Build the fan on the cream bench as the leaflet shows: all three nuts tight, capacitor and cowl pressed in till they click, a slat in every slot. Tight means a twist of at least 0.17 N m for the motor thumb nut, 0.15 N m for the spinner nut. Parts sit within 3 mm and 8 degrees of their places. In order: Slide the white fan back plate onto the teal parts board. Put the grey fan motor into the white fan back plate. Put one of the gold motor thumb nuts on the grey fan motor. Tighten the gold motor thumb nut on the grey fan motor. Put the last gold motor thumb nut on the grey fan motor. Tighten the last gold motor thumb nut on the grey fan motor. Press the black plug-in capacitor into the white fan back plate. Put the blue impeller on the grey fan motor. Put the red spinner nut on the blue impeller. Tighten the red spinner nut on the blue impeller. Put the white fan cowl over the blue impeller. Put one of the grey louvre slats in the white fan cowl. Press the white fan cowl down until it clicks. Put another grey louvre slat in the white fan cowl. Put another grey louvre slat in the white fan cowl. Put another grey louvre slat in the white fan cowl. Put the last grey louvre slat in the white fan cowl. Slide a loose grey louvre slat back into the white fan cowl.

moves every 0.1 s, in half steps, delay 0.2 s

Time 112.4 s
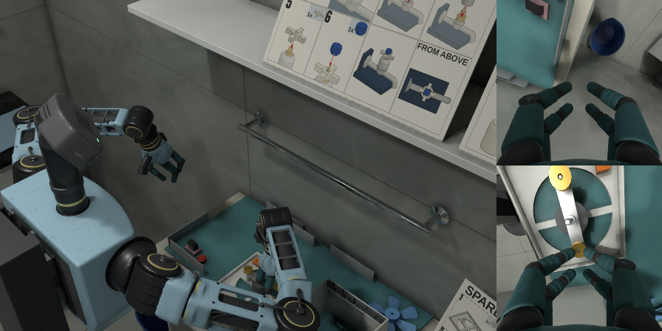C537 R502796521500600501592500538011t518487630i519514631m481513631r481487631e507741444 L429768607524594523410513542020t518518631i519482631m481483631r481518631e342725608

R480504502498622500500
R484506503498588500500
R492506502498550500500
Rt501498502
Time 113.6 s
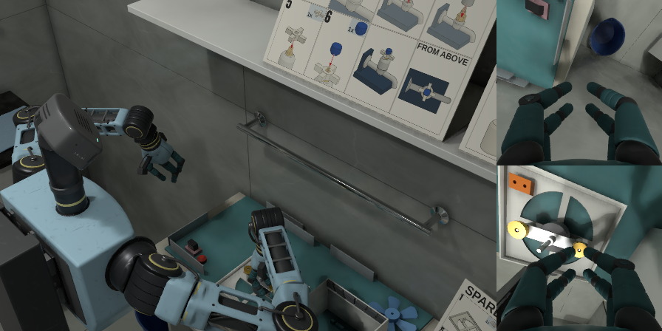C537 R498796521500600500591500458012t519486632i519513631m481513631r481487631e506743445 L430768607524594523410513542020t518518631i519482631m481483631r481518631e342725608

R513492495500406500500t499501499
R518496496500386500500t499502499
R518498500500380500500
R519500504500376500500
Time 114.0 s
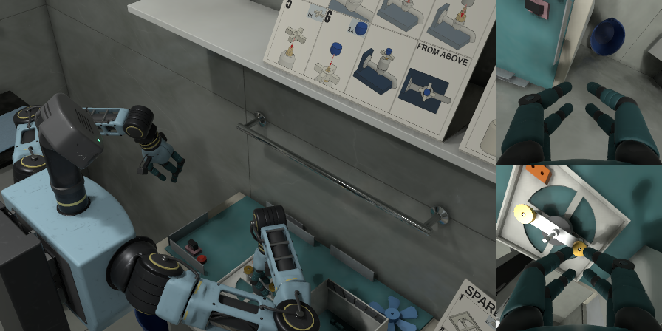C537 R500794520500600500600500499012t519485631i519513631m481513631r481487631e507741444 L429768607524594523410513542020t518518631i519482631m481483631r481518631e341725608

R516500507500376500500t500501500
R514500509500376500500
R513498512502376500500
R511498514502376500500
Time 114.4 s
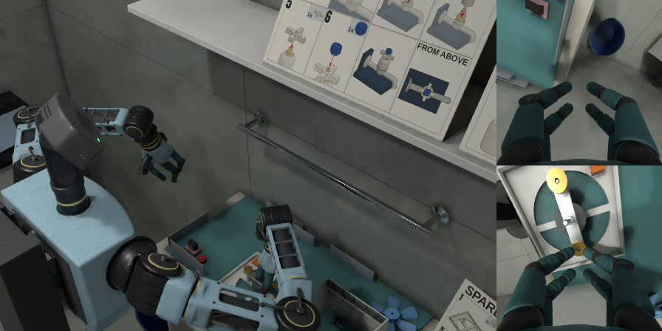C537 R503794522500600500577500564011t519486631i519513631m481513631r481487631e508740445 L430768607524594523410513542020t518518631i519482631m481483631r481518631e342725608

R507504515502396500500
R504512509500434498500
R500516500500490498500
R496512491500548500500
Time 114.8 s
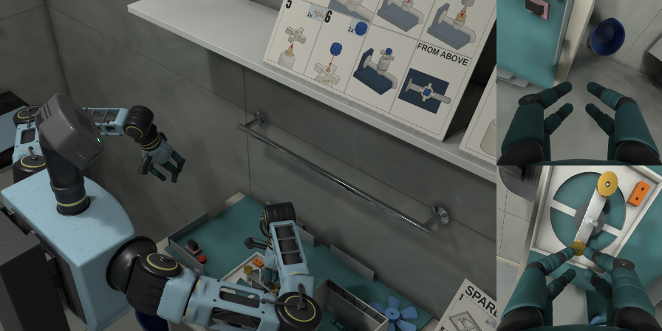C537 R504795524500600500528500596010t519486631i519513631m481513631r481487631e508739447 L430768607524594523410513542020t518518631i519482631m481483631r481518631e342725608

R491506486500590500500
R488506482500614500500
R484506485500624500500i500501500
R483506487500628500500
